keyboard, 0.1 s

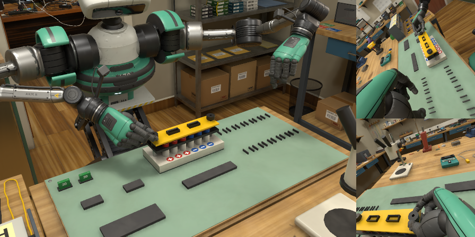R -84 490 799, 75 57 33, 40 1 -92, 4, tips 16 36 123, 15 68 124, 7 44 68, -10 40 60, -21 40 54. L 290 412 951, 0 100 0, 75 0 66, 19, tips 15 -23 124, 15 -70 125, 6 -43 75, -10 -40 66, -21 -39 60. Base. Camera 1475, -1 49 87, 100 3 0

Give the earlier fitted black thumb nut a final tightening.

R> e2 x4 thumb 0 -1 1 middle 0 0 -1 ring 0 1 -1
